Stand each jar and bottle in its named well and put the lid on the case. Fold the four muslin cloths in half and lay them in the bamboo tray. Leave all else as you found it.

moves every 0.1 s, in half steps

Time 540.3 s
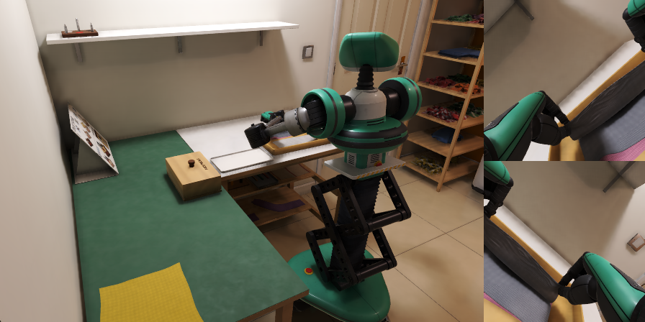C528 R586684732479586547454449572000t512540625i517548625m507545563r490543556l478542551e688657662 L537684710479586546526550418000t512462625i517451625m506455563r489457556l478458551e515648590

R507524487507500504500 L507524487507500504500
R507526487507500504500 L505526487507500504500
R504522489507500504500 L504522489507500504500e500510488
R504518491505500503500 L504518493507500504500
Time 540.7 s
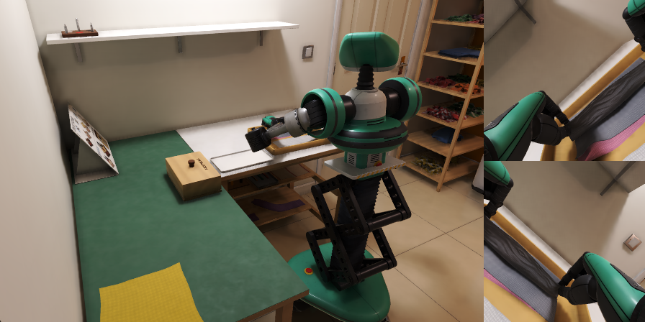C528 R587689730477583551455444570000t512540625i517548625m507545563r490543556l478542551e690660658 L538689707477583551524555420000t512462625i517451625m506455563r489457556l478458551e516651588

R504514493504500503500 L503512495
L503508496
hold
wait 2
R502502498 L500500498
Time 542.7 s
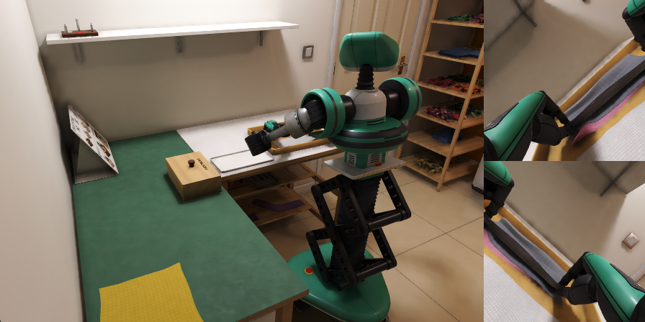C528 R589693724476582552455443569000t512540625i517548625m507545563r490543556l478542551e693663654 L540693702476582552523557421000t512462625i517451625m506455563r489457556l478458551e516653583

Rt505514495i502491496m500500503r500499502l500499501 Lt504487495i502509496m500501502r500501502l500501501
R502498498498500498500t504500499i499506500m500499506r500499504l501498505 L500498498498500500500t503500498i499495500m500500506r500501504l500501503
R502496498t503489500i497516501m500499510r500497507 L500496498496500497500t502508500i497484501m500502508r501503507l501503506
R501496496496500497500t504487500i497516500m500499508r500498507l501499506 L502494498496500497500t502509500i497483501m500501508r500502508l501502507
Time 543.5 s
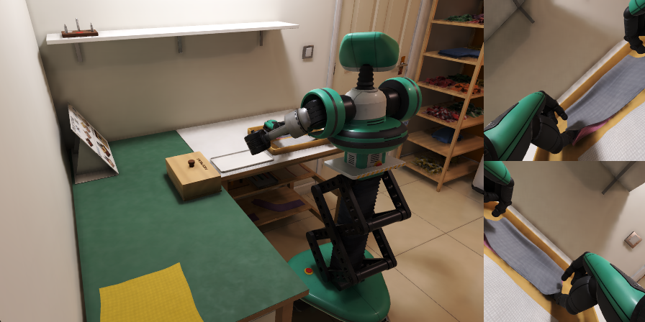C528 R590693723477584549454446570013t515527624i515566625m507544574r490540565l479539559e694661655 L541692702477584549524554419012t515472624i515434625m506457573r490460565l479461559e515652584

R501496494495500497500i500499500 L503496495496500497500
R504496493495500497500 L504496493495500497500
R506494489491500496500 L504494489491500496500
R509492487487500495500 L507492485487500493500
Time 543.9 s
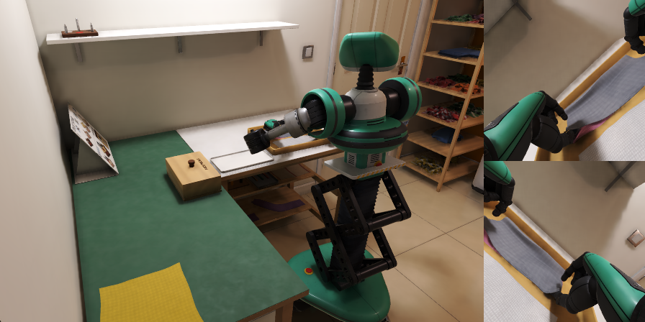C528 R591692722480587545452451573012t515528625i515565625m507544574r490540566l479539560e694660656 L542692700479587545525549417012t515472624i515434625m506457574r490460566l479461559e514651584

R507488487487500493500 L505490485485500493500
R506486491486500491500 L505488487485500493500
R503484495485500493500 L504484491485500493500
R503482496485500493500 L504482493485500493500e492478511
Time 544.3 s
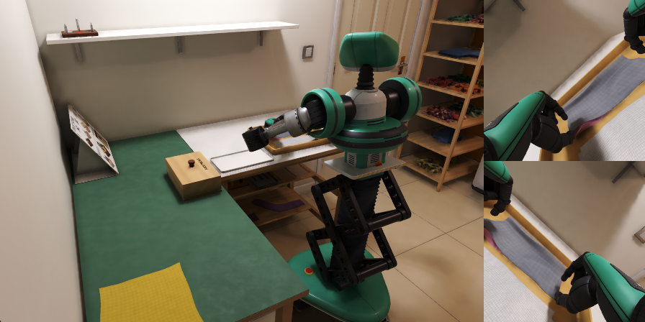C528 R592689719484592536450461578012t515528625i515565625m507544574r490540566l479539560e695657659 L543689697484592535528539412012t515472624i515434625m506457574r490460566l479461559e513648584

R500480500487500493500 L502478498487500493500e491478513
R499476504491500496500 L500478502491500496500e495482513
R497476505493500496500 L499478506493500496500
R496476507493500496500 L496476507493500496500
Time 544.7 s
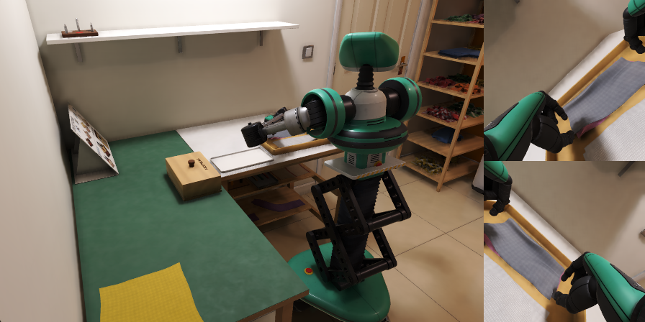C528 R592685719487595529449469580012t515528625i515565625m507544574r490540566l479539560e693654662 L543685697487595528529531409012t515472624i515434625m506457574r490460566l479461559e511644587

R496478507493500496500 L496478507493500496500
R496478509495500497500e491484514 L496476509495500497500
R496478509495500497500 L496476509495500497500
R496478509495500497500 L496478507493500496500
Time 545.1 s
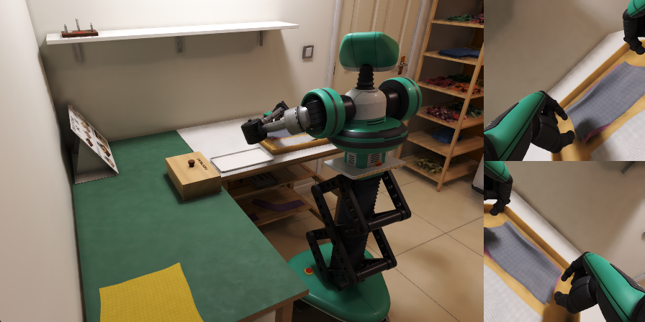C528 R591681721489596525448473581012t515528625i515565625m507544574r490540566l479539560e691652665 L542681698489596524529527408012t515472624i515434625m506457574r490460566l479461559e511642589

R496478507495500497500 L496478507493500496500
R497478505495500497500 L496478507495500497500
R497482505494500499500 L497482505
R497488505496500499500 L499488504498500500500
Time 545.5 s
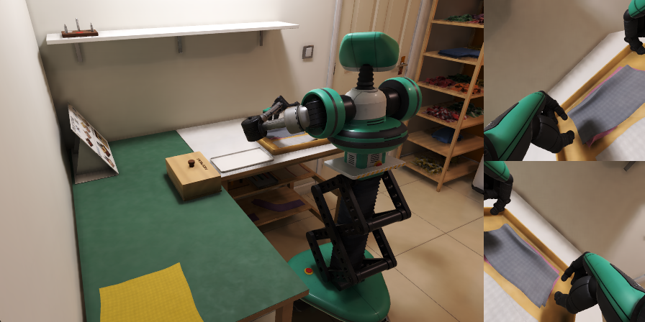C528 R591676722491598520448478583012t515528625i515565625m507544574r490540566l479539560e688650667 L541676700491598520530522407012t515472624i515434625m506457574r490460566l479461559e512640591

L500494502498500500500
R500496500
hold
hold
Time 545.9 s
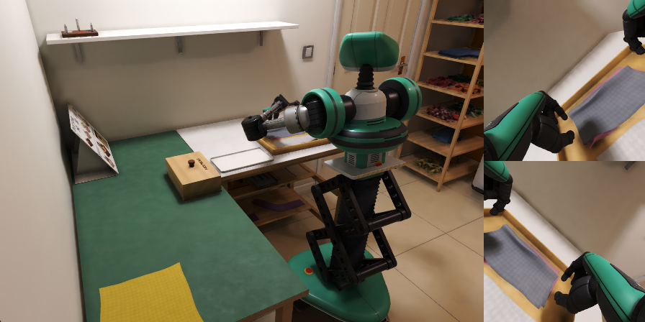C528 R590676723491598519448479583012t515528625i515565625m507544574r490540566l479539560e688649667 L541676700491598519530521407012t515472624i515434625m506457574r490460566l479461559e512639592

R498492498502500500500 L498490498502500500500
R496482497504500503500 L496480497504500501500
R493468496505502503500 L495470497505498503500
R491460494507502504500 L493462494507498504500
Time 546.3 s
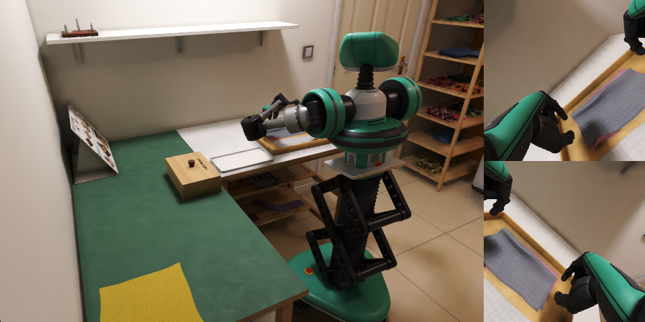C528 R590672722490597521449477583012t515528625i515565625m507544574r490540566l479539560e687649667 L541672700490597521530523407012t515472624i515434625m506457574r490460566l479461559e511639591

R487458493509502504500 L491458494509498504500
R489460494507502506500 L493458494509498504500
R491466494507500504500 L495468497
R495476495505500503500 L496476497504500501500e493486496
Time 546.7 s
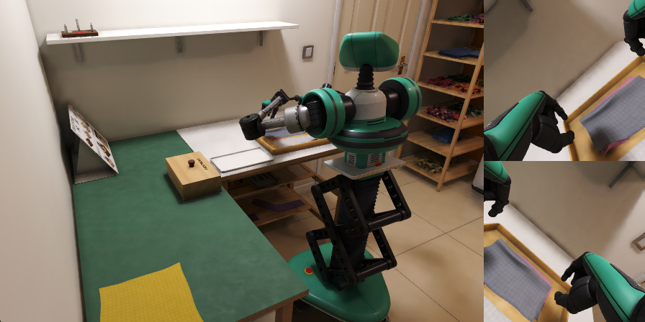C528 R588665721488596526450471582012t515528625i515565625m507544574r490540566l479539560e686648668 L539665699488596527531529409012t515472624i515434625m506457574r490460566l479461559e509637590

R496488497 L498486498
L498494500502500500500
L500500500
hold
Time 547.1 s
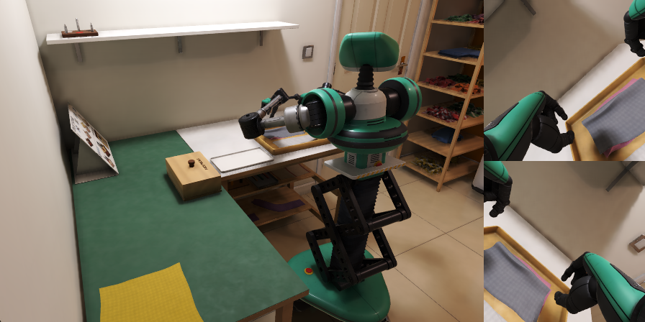C528 R587662721487595528451469581012t515528625i515565625m507544574r490540566l479539560e686648668 L539662699487595528530531410012t515472624i515434625m506457574r490460566l479461559e508635589

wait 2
B500500501
B499502506
B499504513
B498506520
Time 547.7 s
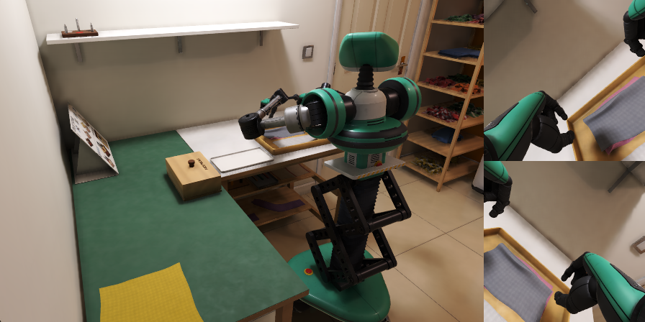C528 R584663720486595528449469580012t515528625i515565625m507544574r490540566l479539560e683648669 L536662697487595528532531410012t515472624i515434625m506457574r490460566l479461559e508635586

B498508526
B497510533
B496512540
B495514546
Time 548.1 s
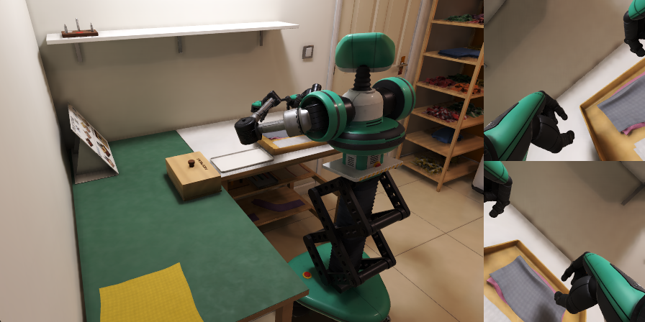C528 R567663712484595526442469575012t515528625i515565625m507544574r490540566l479539560e671648671 L522663685484595526540531414012t515472624i515434625m506457574r490460566l479461559e504635572

B495515552
B494517557
B494519563
B493520567
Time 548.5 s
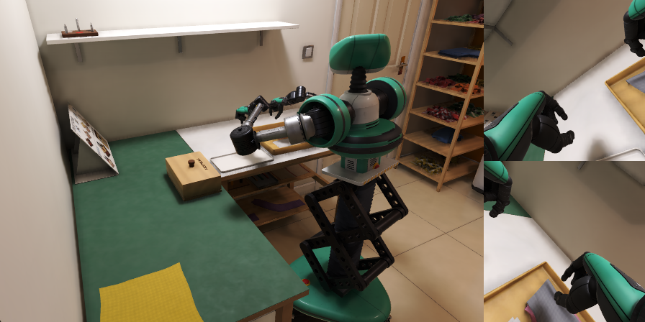C528 R539663695480595523430469565012t515528625i515565625m507544574r490540566l479539560e649648672 L499662661480595523554531422012t515472624i515434625m506457574r490460566l479461559e500635547

B493521572
B492522575
B492523579
B491524582
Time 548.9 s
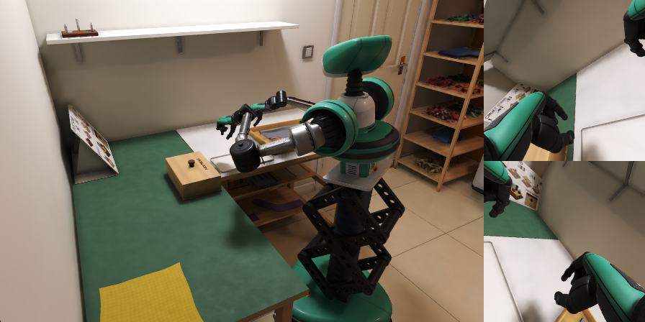C528 R508663666475595518418469548012t515528625i515565625m507544574r490540566l479539560e620648667 L476663624476595519570531435012t515472624i515434625m506457574r490460566l479461559e502635513

B491525584
B490525585
B491526587
B491526588
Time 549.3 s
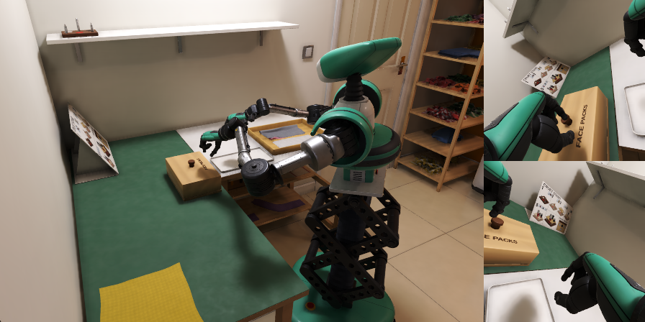C528 R481663625471595512408469526012t515528625i515565625m507544574r490540566l479539560e589648654 L461663576472595512584531455012t515472624i515434625m506457574r490460566l479461559e513635475

B491526588
B490525587
B490525586
B491525584
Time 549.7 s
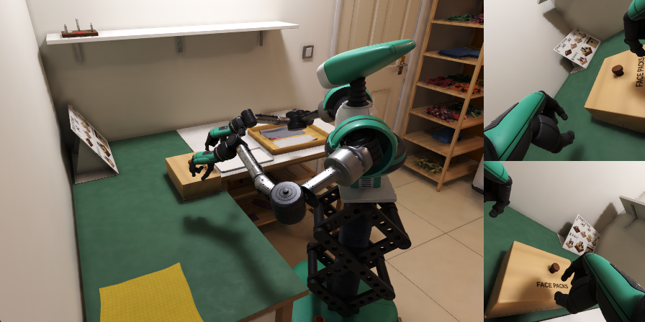C528 R464663578469595504405469502012t515528625i515565625m507544574r490540566l479539560e562648633 L457663525470595505593531477012t515472624i515434625m506457574r490460566l479461559e534635441

B491524582
L500500500 B492523579
B492522576
B493521572
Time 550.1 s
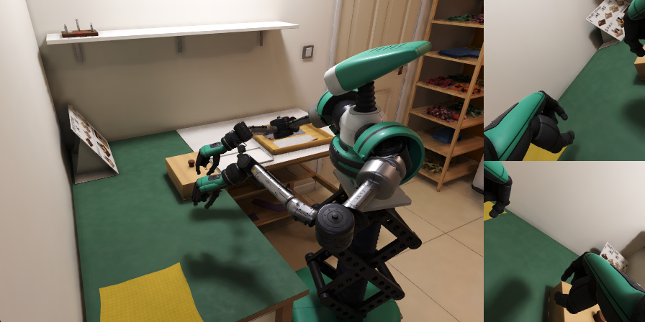C528 R460663532469595497407469480012t515528625i515565625m507544574r490540566l479539560e542648609 L466663480469595497595531500012t515472624i515434625m506457574r490460566l479461559e560635416

B493520568
B494519563
B494518558
B494516552
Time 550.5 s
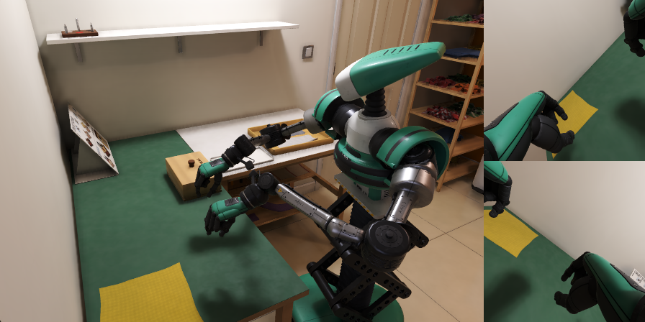C528 R465663496470595491413469462012t515528625i515565625m507544574r490540566l479539560e531648586 L480663445470595492594531517012t515472624i515434625m506457574r490460566l479461559e585635400

B495514547
B496512541
B497510534
B498508527
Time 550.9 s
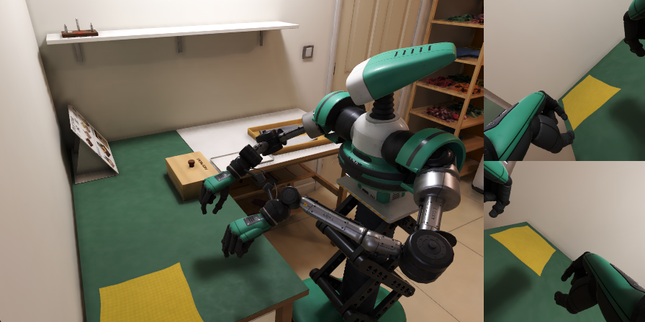C528 R472662473472595487418469452012t515528625i515565625m507544574r490540566l479539560e526648571 L493662424472595488591531529012t515472624i515434625m506457574r490460566l479461559e602635392

B498506521
B499504514
B499502507
hold
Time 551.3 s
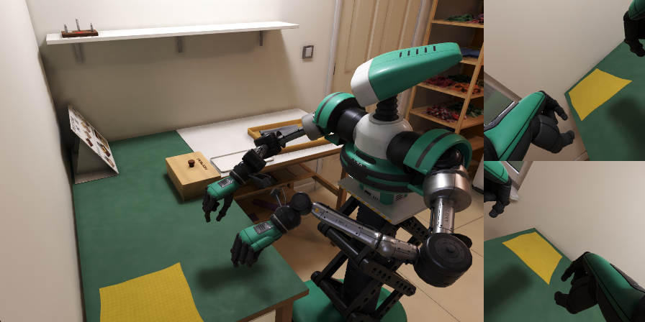C528 R475662465472595486420469448012t515528625i515565625m507544574r490540566l479539560e525648565 L499662417472595487589531533012t515472624i515434625m506457574r490460566l479461559e609635390

hold
hold
hold
R493504496 L493504496
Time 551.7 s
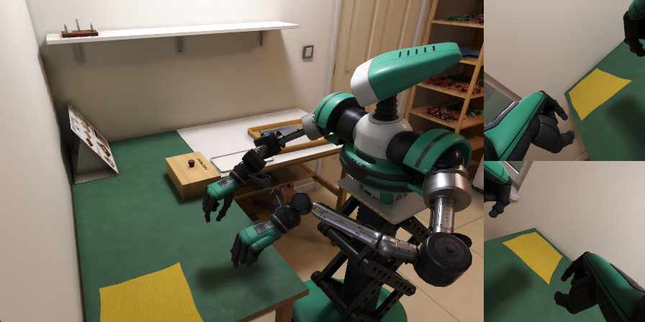C528 R475663465472595486420469448012t515528625i515565625m507544574r490540566l479539560e525648565 L498662417472595487589531533012t515472624i515434625m506457574r490460566l479461559e609635390

R483510492 L483510492
R472518486500500502500 L470520488500500502500
R465524481 L462526484
R461528480500500502500 L457528481498500502500
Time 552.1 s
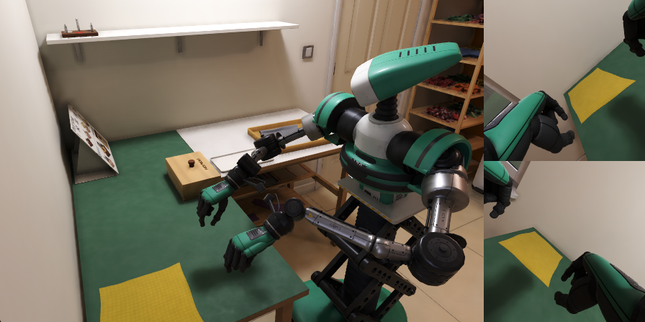C528 R471665463472595486420469448012t515528625i515565625m507544574r490540566l479539560e525649562 L494666415472595487589531533012t515472624i515434625m506457574r490460566l479461559e606637392

R459528479497500504500 L455526481497500504500
R457528479 L455528479
R457528479 L455528479499500504500
R457528479499500504500 L455528481
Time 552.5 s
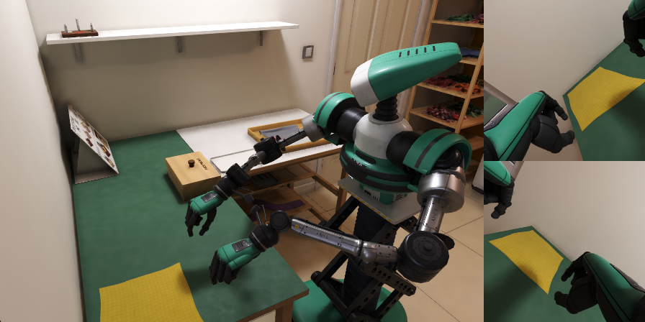C528 R460672458471594485421467449012t515528625i515565625m507544574r490540566l479539560e525649556 L483672411470594486589533532012t515472624i515434625m506457574r490460566l479461559e600639396

R457528479 L455528481499500504500
R455528479497502504500 L453528480497500504500e469500522
R455528479 L453528480497500504500e466498526
R457530479497500504500 L453526480
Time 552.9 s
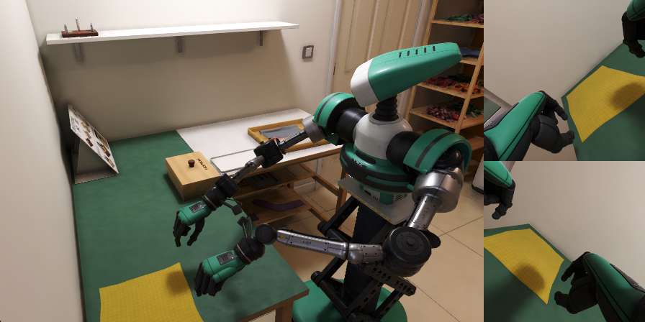C528 R452678454469594485421466449012t515528625i515565625m507544574r490540566l479539560e524649549 L474678407469594485588534532012t515472624i515434625m506457574r490460566l479461559e593639402

R457526479 L455528479499500504500
R457528479499500504500 L455528479
R458528477 L455528481497500504500
R461534480 L457532483
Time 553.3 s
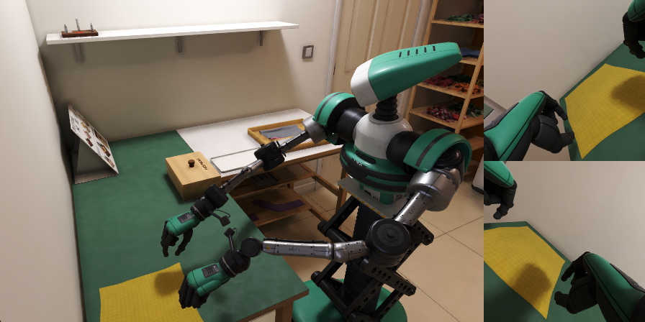C528 R443684449468593484422464449012t515528625i515565625m507544574r490540566l479539560e525648539 L464684403468593485588535532012t515472624i515434625m506457574r490460566l479461559e585639410

R469538483498500502500 L464540485
R480538490 L478540487
R489534494 L489534494
R495524497 L495524497
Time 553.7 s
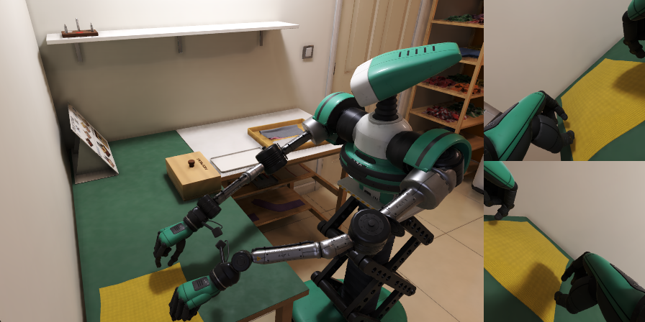C528 R437693446467593483422463449012t515528625i515565625m507544574r490540566l479539560e526646531 L458693400467593484588536531012t515472624i515434625m506457574r490460566l479461559e578639419

R496514497 L496514497500500502500
R498508498 L498510498
R500508500 L500510500
R500508500 L500508500
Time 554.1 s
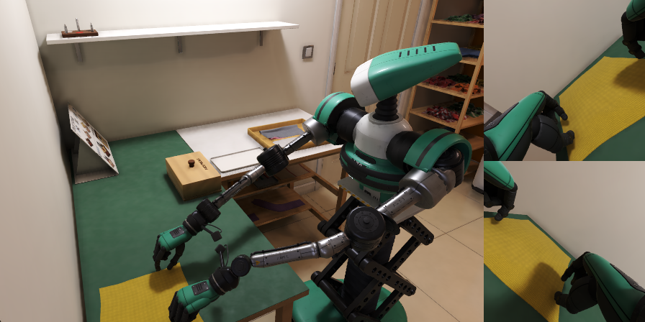C528 R436696446467593483422463450012t515528625i515565625m507544574r490540566l479539560e527646529 L457696400467593484588537531012t515472624i515434625m506457574r490460566l479461559e577640422

R502506500 L500506500
R502504500 L500504500
L500506500
R500504500
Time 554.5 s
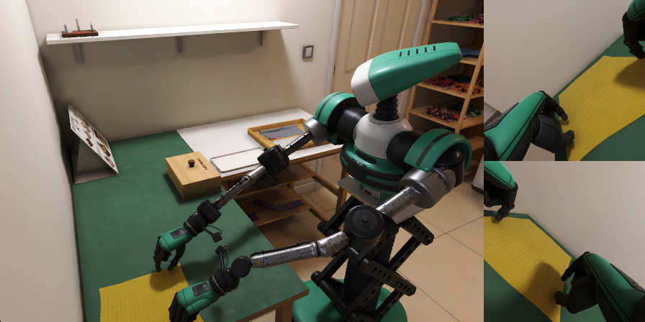C528 R437697446467593483422463450011t515529624i515565625m507544574r490540566l479539560e527646529 L457697400466593484587537531011t515472624i515434625m506457574r490460566l479461559e576640423

R498504500
hold
Lt499500500
R500504500 L500504500
R505504503t500498500 L505504503
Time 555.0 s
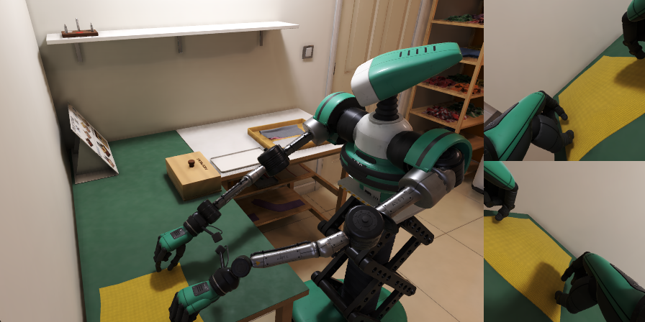C528 R437697446467593483422463450010t515529624i515565625m507544574r490540566l479539560e527646529 L457697400467593484587537531010t515471624i515434625m506457574r490460566l479461559e576640423

R513504507 L515504507
R524504513e496518540 L526504511
R533500517t501495501 L536502515t501504501
R539500520 L539502518t501505502e542516455
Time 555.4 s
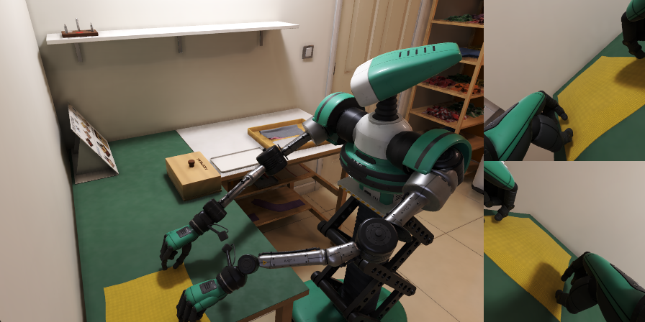C528 R442697449467593483422463450009t515530624i515565625m507544574r490540566l479539560e527650536 L463697402466593484587537531007t515468623i515434625m506457574r490460566l479461559e583644415

R541502521t501494501 L541500521t501506502
R541502521t500495501 L541502521t501506502
R541502521t500495501 L541504521t500507501
R541504521t500494501 L541504521t500507501
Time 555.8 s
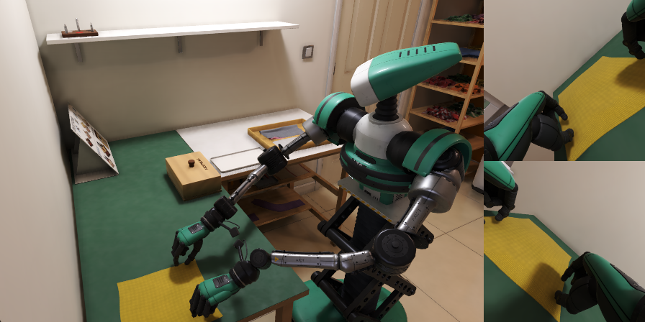C528 R449697452466593483422462450010t515529624i515565625m507544574r490540566l479539560e528655546 L470697406466593484587538531008t515469624i515434625m506457574r490460566l479461559e591647408

R539504520 L543504521t500508501
R539504520 L543504521t500508501
R541502521t500494502 L543504521t500508501
R541504521e507508536 L541504521e530504482
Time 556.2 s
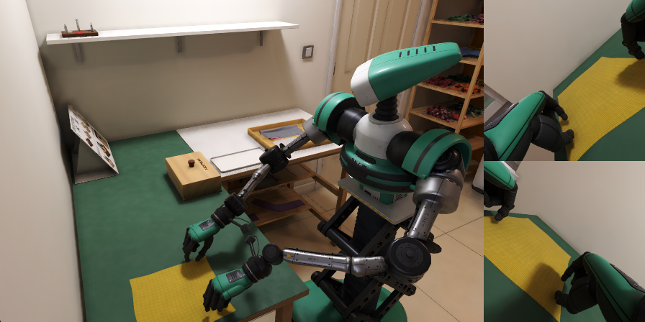C528 R458696457466593483422462450011t515529624i515565625m507544574r490540566l479539560e531658553 L479697411466593484587538531010t515470624i515434625m506457574r490460566l479461559e599649404

R541504521t499494502 L541506521t500508501
R541504521t499493501 L541506521
R541504521 L543506521t500508501
R541504521t500492501 L543506521
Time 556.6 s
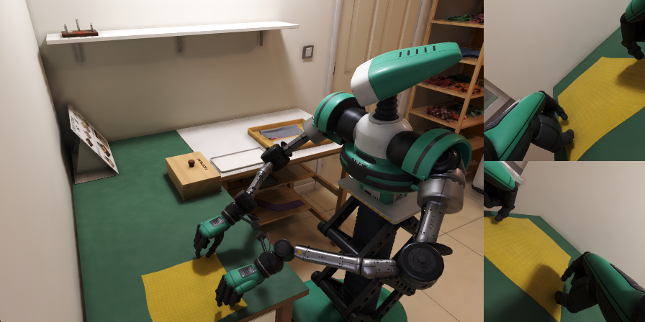C528 R466696461466593483422462450010t515529624i515565625m507544574r490540566l479539560e533660560 L488697415466593484587538531010t515471624i515434625m506457574r490460566l479461559e605651400

R540504522 L543506521t500509502
R541504521 L543506521
R539504520 L542506523
R541504521 L542506523498500498500t500510501e525500489
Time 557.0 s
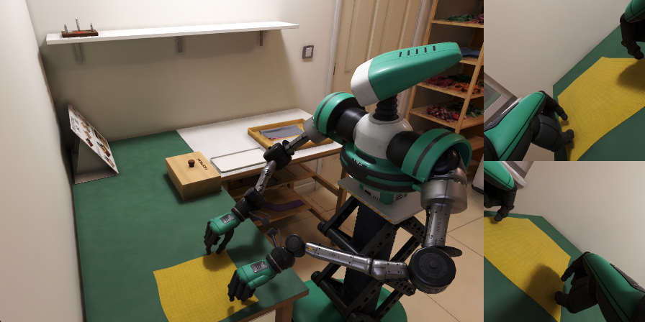C528 R473696464466592483422462450011t515529625i515565625m507544574r490540566l479539560e536662566 L495697418466593484587538532009t515470624i515434625m506457574r490460566l479461559e611652398

R541504521t500492501 L543506521
R541504521 L543506521
R541504521t501493501e509500528 L543506521t500510501
R541504521e509498526 L543506521
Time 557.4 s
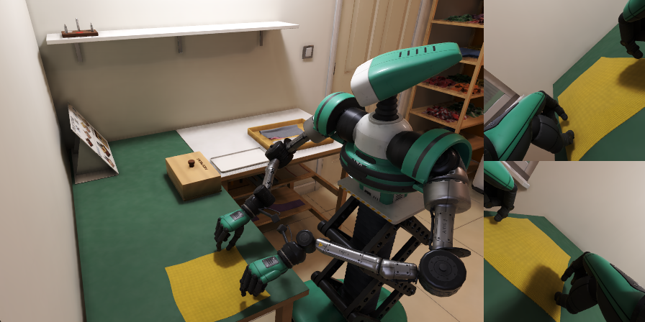C528 R482696468466592483422462450012t515528625i515565625m507544574r490540566l479539560e538662572 L503697423466592483587538531011t515472624i515434625m506457574r490460566l479461559e616652396

R541506521e511500525 L543506521
R541504521 L542506523
R541504521 L543506521t500509502
R539504520 L541506521
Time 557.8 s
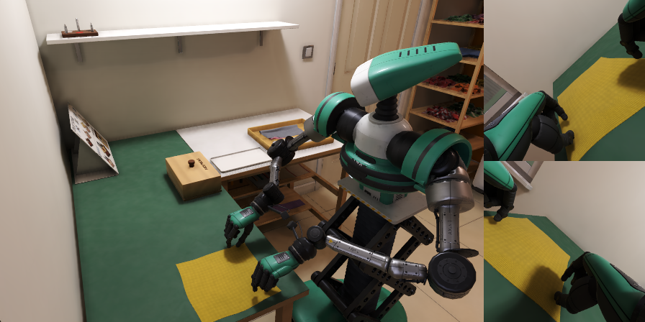C528 R491696473466592483422462450012t515528625i515565625m507544574r490540566l479539560e541662578 L513696427466592483587538531011t515472624i515434625m506457574r490460566l479461559e622653395

R537504518 L539506518
R530504514 L531506517
R522504511 L524506513
R511504506
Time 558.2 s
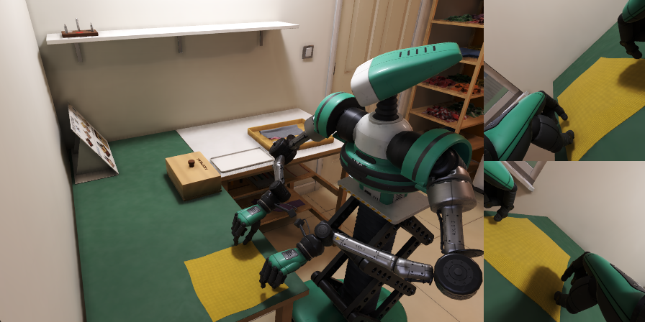C528 R496696475466592483422462450012t515528625i515565625m507544574r490540566l479539560e543663581 L518696430466592483587538531011t515471624i515434625m506457574r490460566l479461559e625653394

R505504503
Rt500494500
hold
L504506501t500510502
R505504503 L509506504
